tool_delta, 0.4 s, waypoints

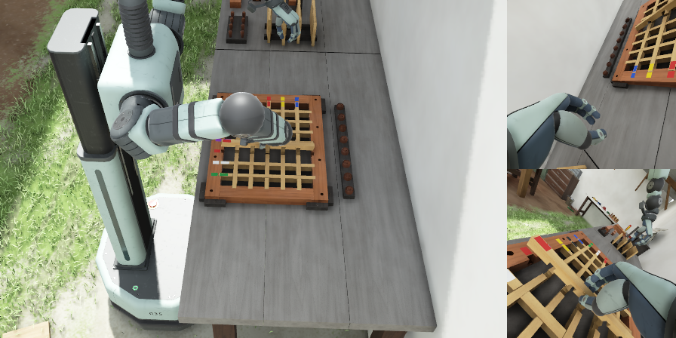R 30 1093 1041, -15 98 10, -3 -11 99, 7, tips 12 30 104, 20 49 104, 6 49 105, -9 36 46. L 116 1009 1449, 0 100 1, -89 0 46, 18, tips 12 -24 104, 20 -54 105, 5 -54 105, -8 -34 55. Base. Camera 1160, 1 76 65, 100 -1 0

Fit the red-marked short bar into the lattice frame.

R502500502499499506493t501516494i499494498m499491496r500499501 L501500500500500500499t499500500i500501500m500500500r500500500 B501500500
